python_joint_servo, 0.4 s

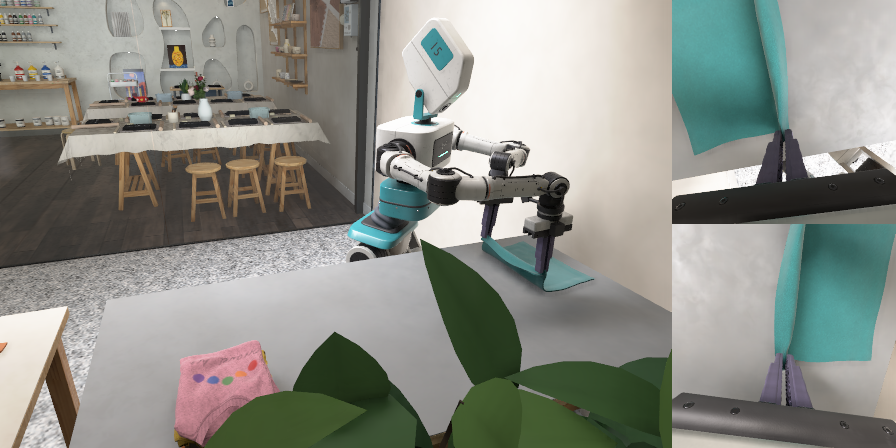R joints 90 41 -89 79 91 -86 -101, 556 -244 859, 4 6 -100, 65 75 8, 7. L joints 82 4 -82 98 85 -95 53, 351 -70 855, -4 -5 -100, -64 -76 7, 6. Torso joints 290. Base. Camera 641 -1550 1478, -48 79 -38, 85 52 0
right.servo_j([1.567, 0.716, -1.556, 1.384, 1.587, -1.510, -1.762])
right.gripper.move(0.007)
left.servo_j([1.429, 0.064, -1.437, 1.706, 1.485, -1.658, 0.926])
left.gripper.move(0.006)
torso.move(0.290)
base.move(0.000, 0.000, 0.000)

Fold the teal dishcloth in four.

right.servo_j([1.609, 0.597, -1.561, 1.266, 1.616, -1.494, -1.753])
right.gripper.move(0.004)
left.servo_j([1.445, 0.181, -1.378, 1.720, 1.543, -1.683, 0.819])
left.gripper.move(0.007)
torso.move(0.289)
